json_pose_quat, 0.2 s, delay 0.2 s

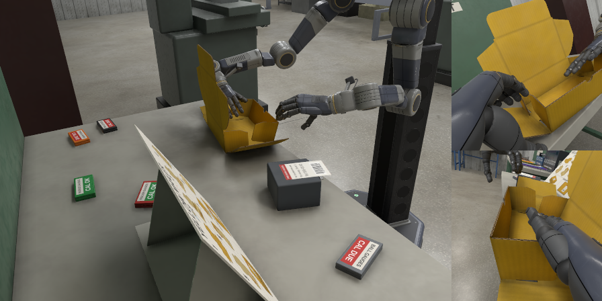R 530 -84 820, -37 39 -84, 25 92 31, 28, tips 55 104 74, 26 141 100, 5 154 102, -17 145 98, -40 122 87. L 443 191 899, 38 -49 -79, -80 26 -54, 76, tips 15 -1 124, 21 -92 125, 4 -92 125, -13 -93 122, -28 -93 108. Base. Camera 897 1225 1380, -20 -87 -46, -97 25 -6
{"right": {"position": [0.530, -0.084, 0.820], "rotation": [0.209, -0.092, -0.956, -0.184], "gripper": 0.028, "thumb": [0.055, 0.104, 0.074], "index": [0.026, 0.141, 0.100], "middle": [0.005, 0.154, 0.102], "ring": [-0.017, 0.145, 0.098], "little": [-0.040, 0.122, 0.087]}, "left": {"position": [0.443, 0.191, 0.899], "rotation": [0.027, -0.514, 0.793, -0.324], "gripper": 0.076, "thumb": [0.015, -0.001, 0.124], "index": [0.021, -0.092, 0.125], "middle": [0.004, -0.092, 0.125], "ring": [-0.013, -0.093, 0.122], "little": [-0.028, -0.093, 0.108]}, "base": [0.000, 0.000, 0.000]}

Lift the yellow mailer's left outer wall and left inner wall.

{"right": {"position": [0.529, -0.084, 0.818], "rotation": [0.215, -0.089, -0.955, -0.184], "index": [0.027, 0.143, 0.097], "middle": [0.005, 0.153, 0.102], "little": [-0.041, 0.124, 0.084]}, "left": {"position": [0.458, 0.155, 0.904], "rotation": [0.017, -0.567, 0.757, -0.324], "gripper": 0.090, "thumb": [0.015, 0.006, 0.124], "index": [0.021, -0.099, 0.125], "middle": [0.004, -0.100, 0.125], "ring": [-0.013, -0.100, 0.122], "little": [-0.028, -0.099, 0.105]}}
